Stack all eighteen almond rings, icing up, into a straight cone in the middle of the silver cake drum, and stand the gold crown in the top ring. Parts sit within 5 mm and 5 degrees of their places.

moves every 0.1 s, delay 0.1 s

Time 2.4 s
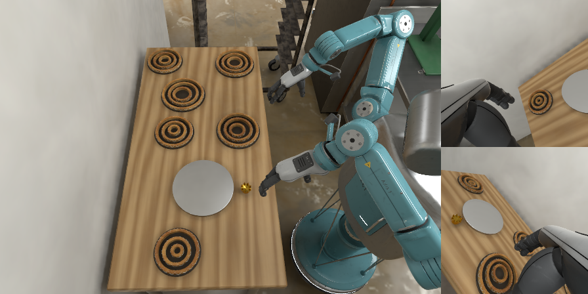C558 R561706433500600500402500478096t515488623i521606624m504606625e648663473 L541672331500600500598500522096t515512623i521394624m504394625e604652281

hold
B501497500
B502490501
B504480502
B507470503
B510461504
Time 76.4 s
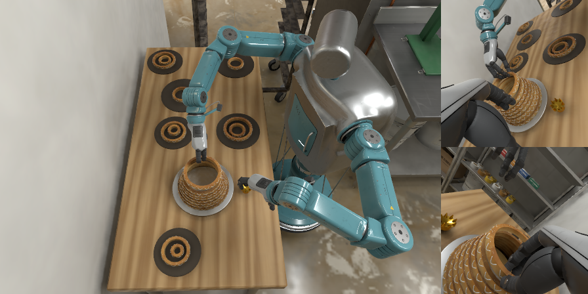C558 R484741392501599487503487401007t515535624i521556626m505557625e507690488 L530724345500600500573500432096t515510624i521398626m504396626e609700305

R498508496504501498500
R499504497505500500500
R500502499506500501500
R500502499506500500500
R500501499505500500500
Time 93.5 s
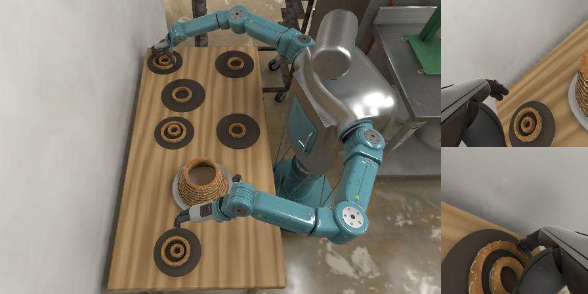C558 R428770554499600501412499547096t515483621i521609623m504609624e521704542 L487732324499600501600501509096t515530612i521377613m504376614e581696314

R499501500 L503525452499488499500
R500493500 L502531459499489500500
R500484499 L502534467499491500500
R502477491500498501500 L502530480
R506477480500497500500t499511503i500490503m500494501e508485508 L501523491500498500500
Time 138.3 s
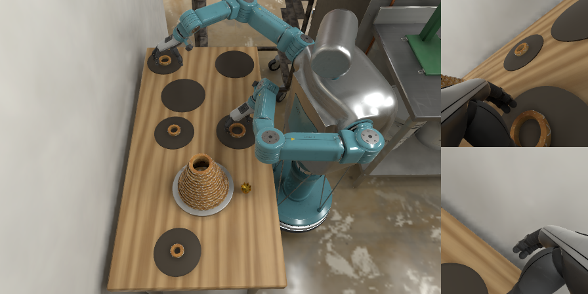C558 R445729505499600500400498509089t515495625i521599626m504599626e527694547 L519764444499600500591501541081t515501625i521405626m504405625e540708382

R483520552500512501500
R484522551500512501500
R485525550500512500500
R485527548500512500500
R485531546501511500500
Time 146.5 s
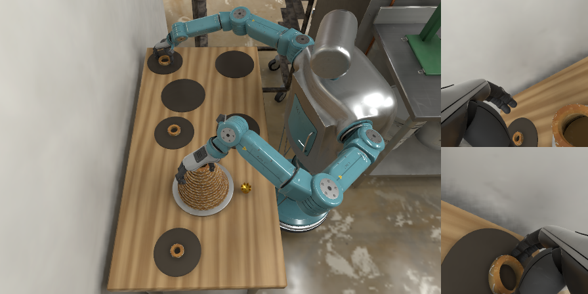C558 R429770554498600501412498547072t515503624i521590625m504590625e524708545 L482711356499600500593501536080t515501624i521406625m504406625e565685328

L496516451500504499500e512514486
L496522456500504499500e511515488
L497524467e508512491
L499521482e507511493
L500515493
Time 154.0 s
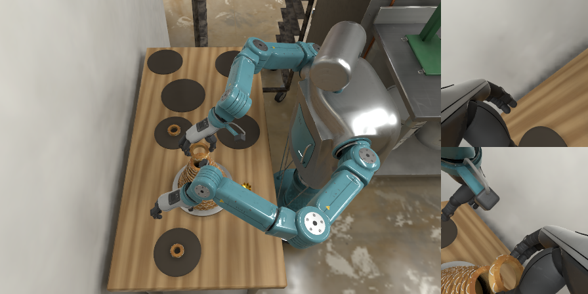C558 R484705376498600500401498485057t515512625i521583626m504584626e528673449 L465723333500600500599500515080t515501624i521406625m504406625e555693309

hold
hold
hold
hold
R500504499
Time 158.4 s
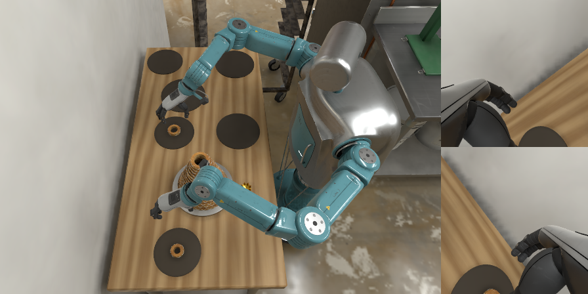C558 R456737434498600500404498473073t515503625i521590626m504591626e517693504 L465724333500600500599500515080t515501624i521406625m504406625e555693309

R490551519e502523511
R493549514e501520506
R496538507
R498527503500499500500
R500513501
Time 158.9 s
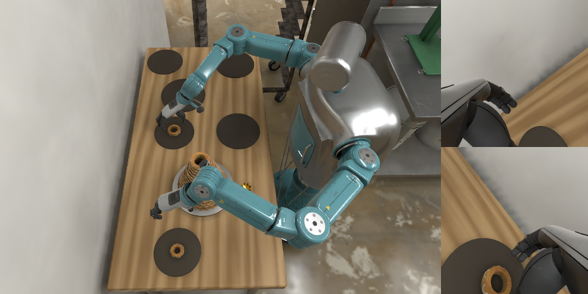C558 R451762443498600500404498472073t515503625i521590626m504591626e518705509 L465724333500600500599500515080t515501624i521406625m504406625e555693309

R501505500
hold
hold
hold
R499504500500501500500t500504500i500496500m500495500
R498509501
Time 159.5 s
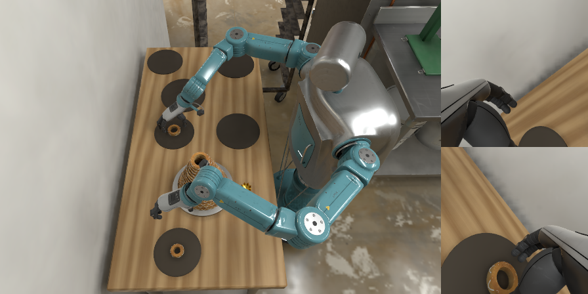C558 R451765443498600500404498471073t515503625i521590626m504591626e518707509 L465724333500600500599500515080t515501624i521406625m504406625e555693309

R498511501t500504500
R499510500i500499500m500499499
R500506500t500507500i500496500m500498499
Rt500501500i500500499m500499500
Rt500505500i500497500m500498500
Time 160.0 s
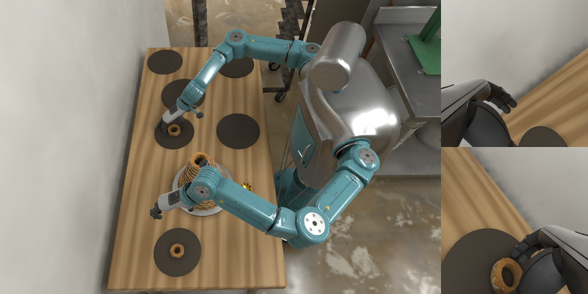C558 R450770443498600500404499472063t515508625i521586626m504586625e518709508 L465724333500600500599500515080t515501624i521406625m504406625e555693309

Rt500498500i500501500m500501500
hold
Rt500504500i500495500m500495500 L500500497t500495500i500506500m500506500
Rt500504500i500495500m500495500 L499499492t500489500i500512500m500511500
Rm500495500 L498506484t500488500i500512500m500512500
Rt500504500i500495500m500495500 L497519477500500501500t500497500i500502500m500501500
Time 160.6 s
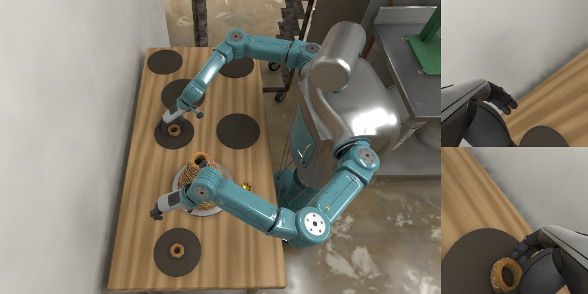C558 R450770443498600500404498472055t515512625i521581625m504582625e518709508 L465723331500600500599500515070t515497624i521411625m504411625e555693309

Rt500504500i500495500m500495500 L497533474t501493500i500504500m500502500
Ri500495500m500495500 L496541475500499501500t500498500i500502500m500502500
Rt500500499i500499500m499500500 L497546478m500503500
Rt500506499i500497499m500499499 L498550482t500493500i500506500m500505500e504519495
Rt500511499i500494499m500498499 L499550487499500501500t500499500i500501500m500501500
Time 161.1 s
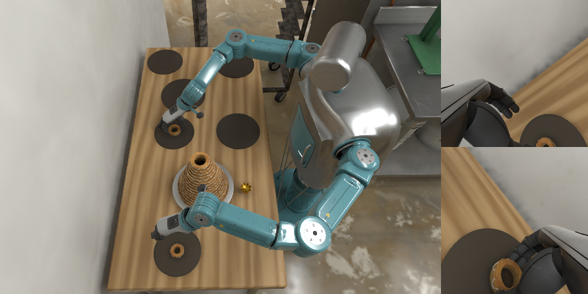C558 R450769443498600500404498472050t515513625i521578626m504577625e518709508 L463740319499600500599501516055t515488624i521419625m504417625e558702306

Rt501514498i500492498m500496499 L499548492i500499500
R500496500i500492499 L499541496t500503500
R500487500t501514498i499491499m500495499 L500530498
R501479497 L500517499
R504475491 L500507500
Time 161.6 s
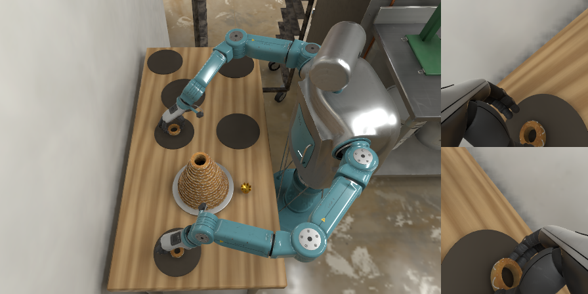C558 R450767443498600500404498472047t515515624i521577625m504577625e518708509 L463762315498600499599502515053t515487625i521419625m504419625e559711305

R509470483e497483492
R513465474e496480487 L500500500
R516463469e495480482
R517463466e495480478
R517463466 L500500500
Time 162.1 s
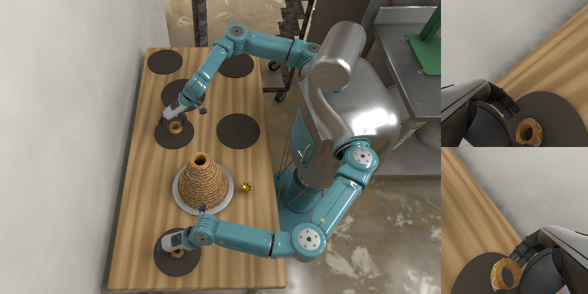C558 R455751433498600500404498472047t515515624i521577625m504577625e516700504 L463764315498600499599502516054t515487625i521419625m504419625e559711305

R517462466
R517462466
R517463466
R517463465
R517462465e504477469
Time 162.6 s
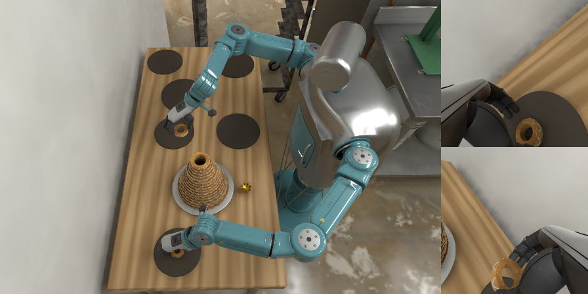C558 R464732415498600500404498472047t515515624i521577625m504577625e515690491 L463764315498600499599502516054t515487625i521419625m504419625e559711305

R517464465e506476468
R518465464
R520470461
R521477458
R522486456
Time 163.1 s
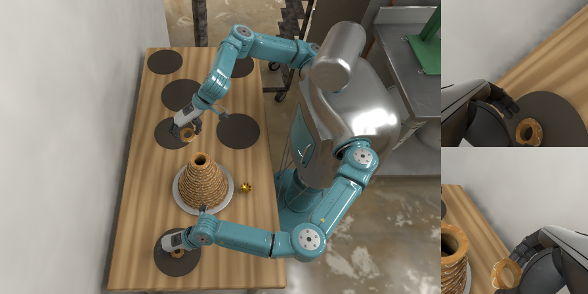C558 R473714396498600500404499472047t515515624i521577625m504577625e518679473 L463764315498600499599502516054t515487625i521419625m504419625e559711305

R521494457
R518502464
R512507476t500513499
R506507488e504500490
R502504496
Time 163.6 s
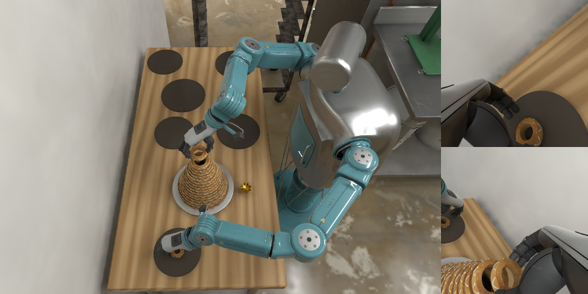C558 R483711377498600500404499472047t515515624i521577625m504577625e524678454 L463764315498600499599502516054t515487625i521419625m504419625e559711305

hold
hold
hold
R500503499 L500506500
R501505498 L501512500501500500500
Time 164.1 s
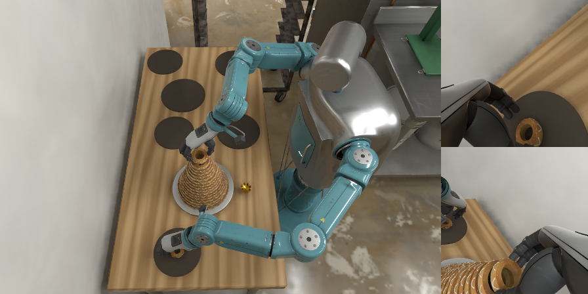C558 R483712376498600500404498472047t515515625i521577625m504577625e524677454 L463764315498600499599502516054t515487625i521419625m504419625e559711305

R501507497499499500500 L501514500
R500507498 L500511500
R500505500 L500507500
R500503500
hold
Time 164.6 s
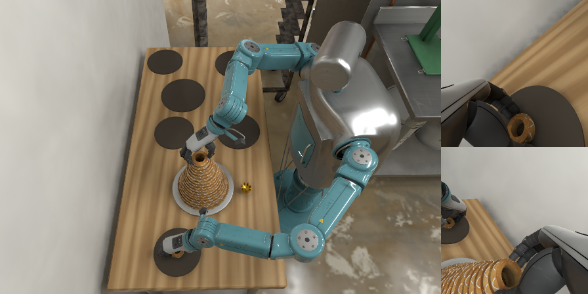C558 R484715375498600499404498471047t515515625i521577625m504577625e523679454 L463770315498600500599502516054t515488625i521419625m504419625e559714305

R500501500
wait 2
R500500500t500507500i500495500m500497500
R500499500t499500500i500499500m500499500
Rt500499500i500501500m500501500
R500498500t500499500i500502500m500502500
R500491500t500499500i500503500m500503500
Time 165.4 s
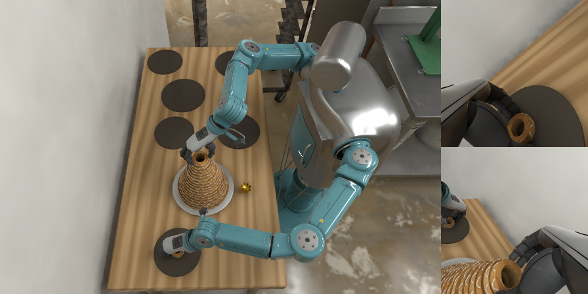C558 R484715375498600499404498471050t515513625i521578625m504578625e523679454 L463770315498600500599502516054t515488625i521419625m504419625e559714305

R501482500t500498500i500503500m500503500
R506476500t500494500i500507500m500507500
R512475499
R523480498
R533489497e508482501
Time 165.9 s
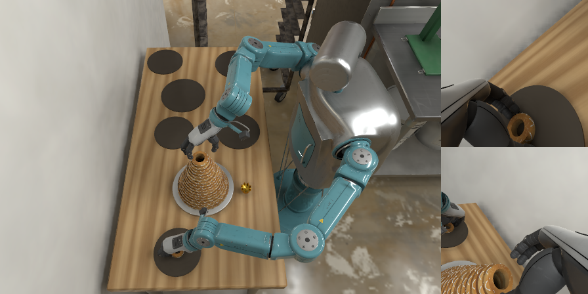C558 R487705375498600499404498471062t515508625i521585626m504585625e525675453 L463770315498600500599502516054t515488625i521419625m504419625e559714305

R541503496501500499500e509481503
R545515496
R544526496
R540534496
R534540496
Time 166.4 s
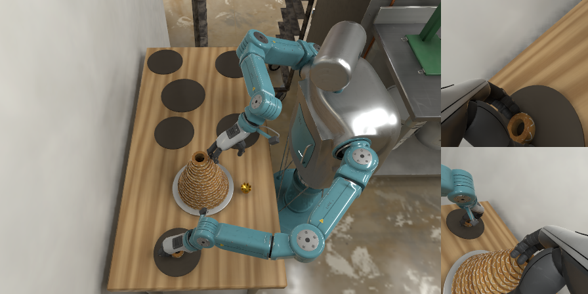C558 R508711373499600499404498471064t515507625i521586626m504586625e528669454 L463770315498600500599502516054t515488625i521419625m504419625e559714305

R530544496
R525547497
R520549498
R515551499501500499500e491536489 Le499500500
R512551499e490547489
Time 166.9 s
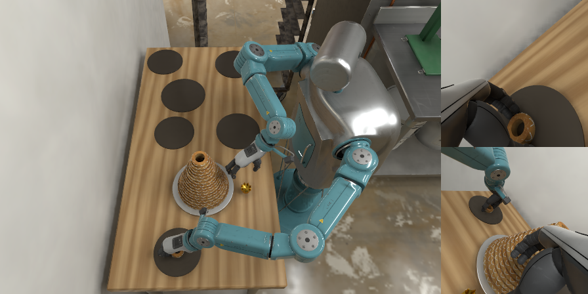C558 R522735371499600500404499471064t515507625i521586626m504586625e526678449 L463770315498600500599502516054t515488625i521419625m504419625e559714305

R509550498e491551492
R505546499e494551495
R503536499e496545499
R501524500t500501500e499533499
R500512500
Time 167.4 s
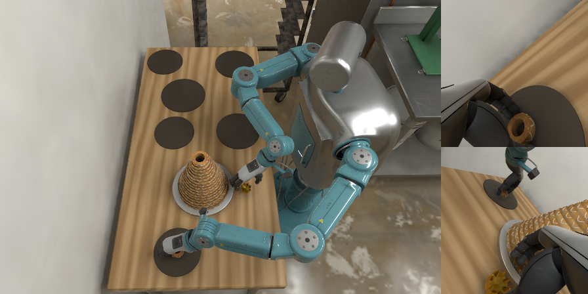C558 R525758371500600500404500471064t515507625i521586626m504586625e522702446 L463770315498600500599502516054t515488625i521419625m504419625e559714305

R500504500
hold
hold
Lt500494500i500505500m500505500
hold
Li500505500m500505500
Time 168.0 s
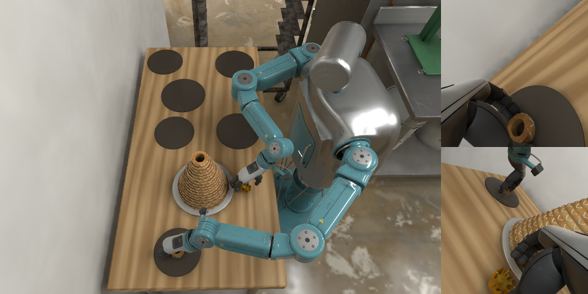C558 R525760371500600500404500471063t515508625i521586626m504586625e522706446 L463770315498600500599502516050t515486625i521421625m504421625e559714305

Lt500496500i500505500m500505500
Lt500496500i500505500m500505500
Lt500496500i500505500m500505500
Lt500499500i500501500m500501500
Lt500494499i500503499m500501499
Lt501489498i499506499m500502499
Lt501486497i499508498m500504498
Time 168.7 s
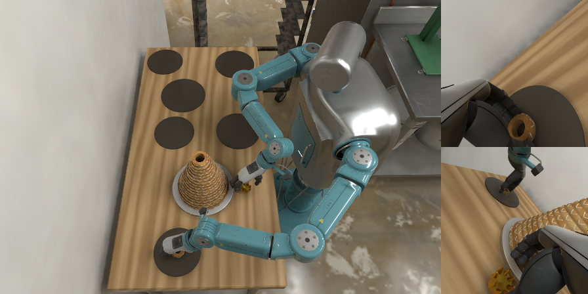C558 R525759371500600500404500471063t515508625i521586626m504586625e522706446 L463770315498600500599502516040t515482625i521427625m504427625e559714305

L500495500m500504499
L500486500t501487498i500509499m500506499
L501474504
L504465512t500487498e502482497
L507459521i500509498
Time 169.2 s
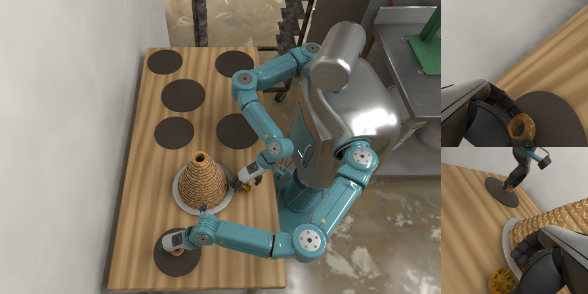C558 R525759371500600501404500471063t515508625i521586626m504586625e522706446 L463762316498600500599502516039t515481624i521427626m504427625e559712305

L510458529
L512458535
L512458537
L512458538
L513459538e493480507
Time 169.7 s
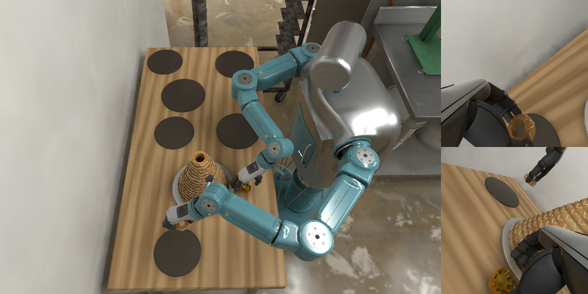C558 R525760371500600501404500471063t515508625i521586626m504586625e522706446 L469741333498600500599502516038t515481624i522428625m504427625e560702304

L513459537e492478509
L512459537e492476511
R500500500 L512459537
L513459538t501490499i499505499m500503499
L513461539
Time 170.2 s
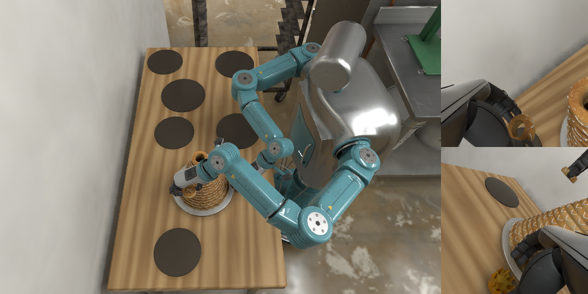C558 R525759371500600501404500471063t515508625i521586626m504586625e522706446 L476719352498600500599502516039t515481624i522428625m504427625e556691309

L514465541
L514475541
L513488538
L510501530
L506510519
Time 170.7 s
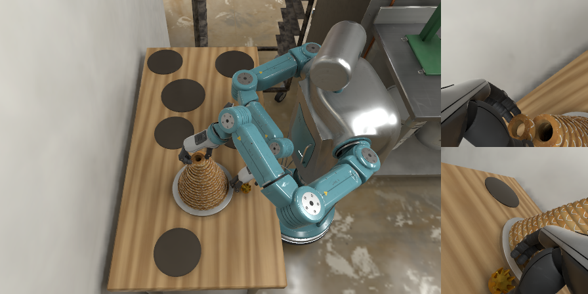C558 R525760371500600501404500471063t515508625i521586626m504586625e522706446 L483707372498600500599502516039t515481625i521428625m504427625e550682319

L503511509t501488498i500507499m500504499
hold
hold
hold
R500506502t500503500i500496500m500495500 L498504500e500500500
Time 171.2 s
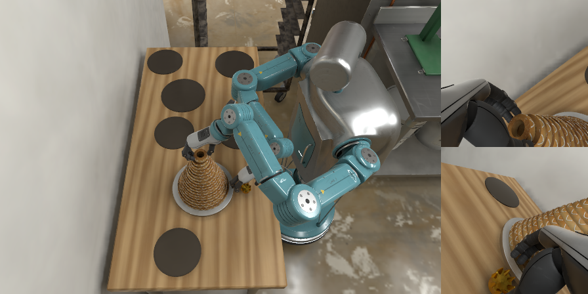C558 R525760371500600500404500471063t515508625i521586626m504586625e522706446 L484710376498600500599502516039t515481625i521428626m504427625e548683321

R500512503499501500500e498515504 L497507501501500500500
R500514502t500503500i500495500m500495500e499520503 L498507501
R500513500t500503500i500496500e501518502 L499506501
R500511500t500503500e502514500
R500510500t500503500e501512501
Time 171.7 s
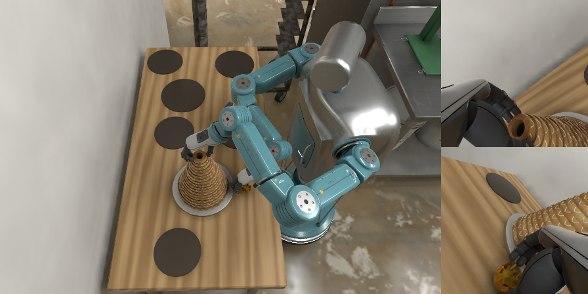C558 R525765371500600500404500472054t515511625i521580626m504580625e522713447 L483712376498600501599502516039t515481625i521428626m504427625e548684320

Rt500501500i500498500m500499500e500508501
R499502500t500506499i500495499m500497499
R500500500t500501500i500499500m501500500
Ri500501500
hold
Lt501494499i500504499m500502499
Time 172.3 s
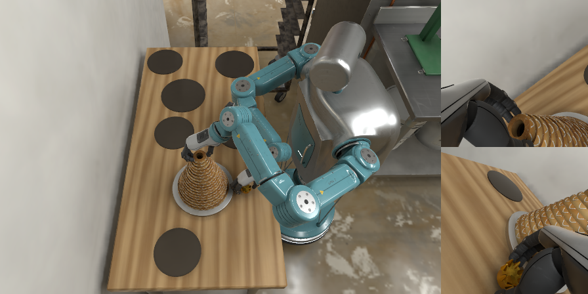C558 R525767371500600500404500472050t515514625i521579625m505580625e522716447 L483712376498600501599502516039t515481625i521427626m504427625e548684320

Ri500501500 L500500500t500499500i500500501m500501500
L500499500t500501500i500499500m500499500
Lt500502500i500498500m500498500
L500494500t500502500i500498500m500497500
L500486500t500503500i500497500m500497500
L500480494500501500500t500506500i500493500m500493500
L500478485500504500500t500504500
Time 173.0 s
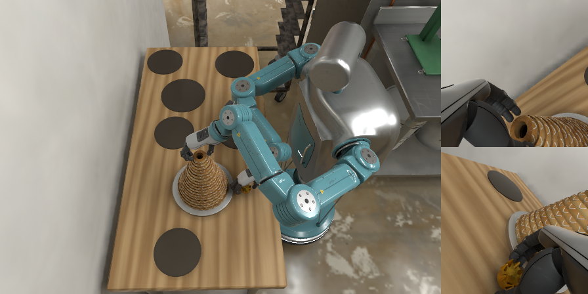C558 R525767371500600500404500472051t515514625i521579625m505580625e522716447 L483710376498600501599501516045t515484625i521425626m504424625e548683321

L500481472500507500500e515497483
L500488457499511500500e521501475
L501495447499514500500
L501501444500515499500
L501507444500514499500
